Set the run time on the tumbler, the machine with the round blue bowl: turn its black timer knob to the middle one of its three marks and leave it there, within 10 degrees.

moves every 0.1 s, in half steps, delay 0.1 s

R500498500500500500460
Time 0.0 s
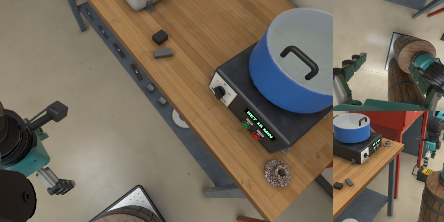C568 R445620267500600500561500421116

R511502506501498496460
R527508517500496490460
R547518533499492484500
R566524548498490475500
R585530560500488467460
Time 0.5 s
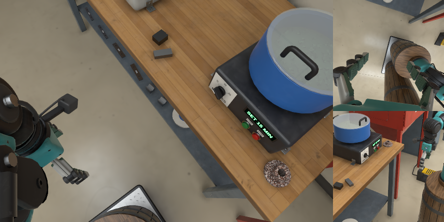C568 R453623272508600500564494423102

R596534568498484463460
R599536571499482461460
R601534569499482459473
R602534567500482457500
R600534567500482455500
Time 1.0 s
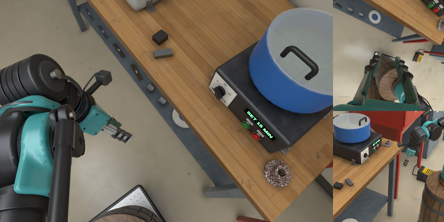C568 R478632290540592502569471433040

R598534566500480453500
R596534564500480453500
R595532562500480453500
R593532559498480453500
R591532557499478451500
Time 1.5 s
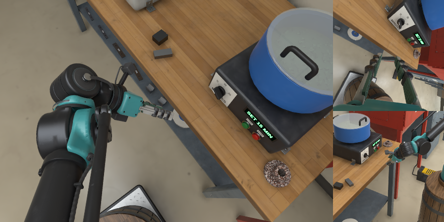C568 R505642308572568511562443446040

R590530555499478451500
R585528548499478451500
R576526542500478453500
R561522531499482459500
R549518523500486467500
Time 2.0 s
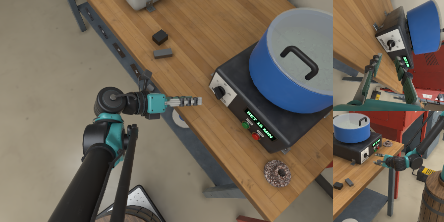C568 R527651321591533526541420457040

R536512515498488475500
R525508509499492484500
R513504504500496490500
hold
hold
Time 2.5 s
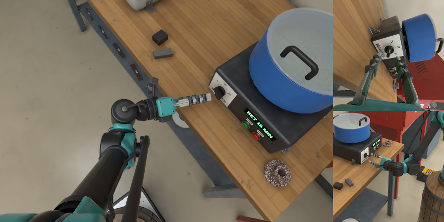C568 R534654325593517533530413460040

hold
R500496498
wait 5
R501496496
hold
R500496498
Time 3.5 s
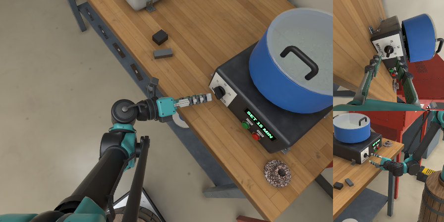C568 R535654324593517533530413460040

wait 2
R515500505500500500486
R530502512
R540504515
R540504513502498500500
R533502510
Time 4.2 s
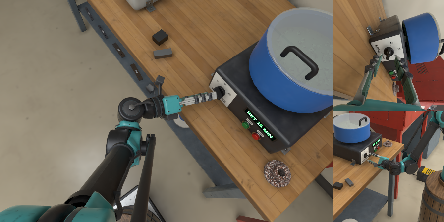C568 R540654327593517533530413460039

R521500506
R510500502
hold
hold
hold
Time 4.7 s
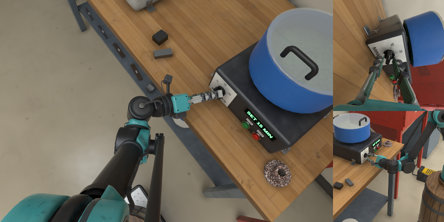C568 R545655329593517534530414460026

R500496498500500500474
hold
hold
hold
hold
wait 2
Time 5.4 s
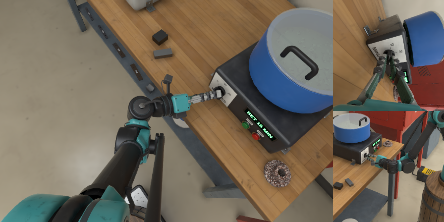C568 R545655329593517534530414460012

hold
R500496498505500505500
R500496498516500513500
R500496498527500519500
R501496496534500524500
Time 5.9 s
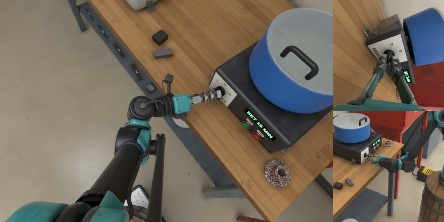C568 R545655329591520535536419454011

R501496496538500527500
R501496496539500529500
R501496496539502529500
R501496496539502529500
R501496496539502529500
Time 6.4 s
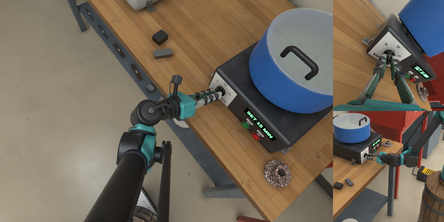C568 R546655328585530544553451431011

R501496496539502529500
R501496496538502527500
R501496496534502524500
R500496498527502519500
R500496498520502514500
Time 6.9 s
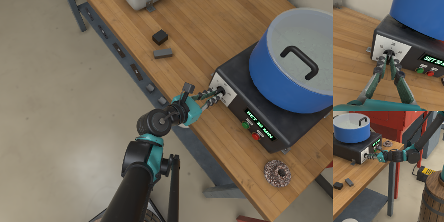C568 R546655328576534555561492421011

R500496498511502508500
hold
hold
R498496498500500500528
hold
hold
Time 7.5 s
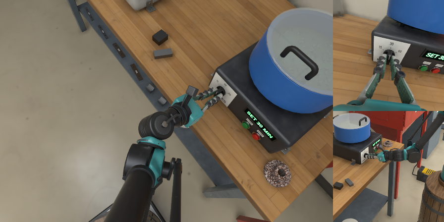C568 R546655328575534557561500421011

hold
R500498498
hold
R498496498
R486490487
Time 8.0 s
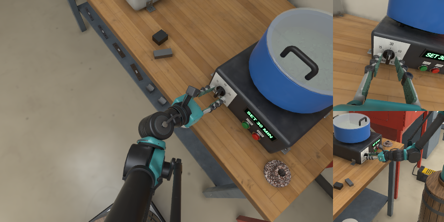C568 R546655328575534557561500420040

R468484476
R448476460
R438468450
R433466445
R436468450
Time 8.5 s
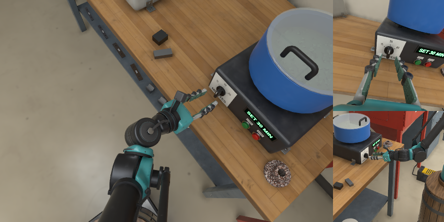C568 R536650320575534557561500420040

R450474461
R466482474
R482490487
R495496495
hold
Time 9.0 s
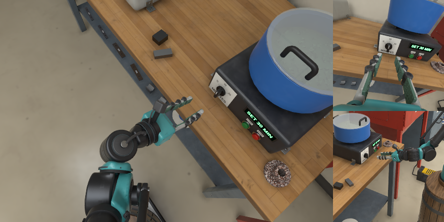C568 R524645311575534557561500420040

hold
hold
hold
hold
hold
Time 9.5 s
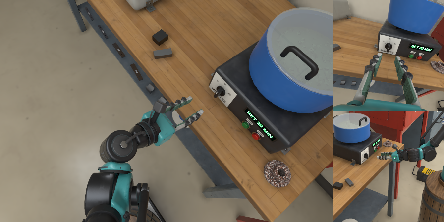C568 R524645311575534557561500420040

hold
hold
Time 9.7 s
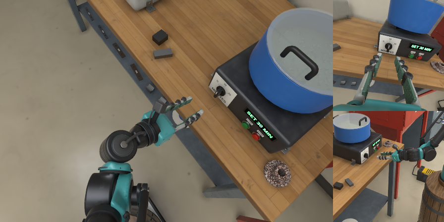C568 R524645311575534557561500420040

hold
hold
hold
hold
hold
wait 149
done
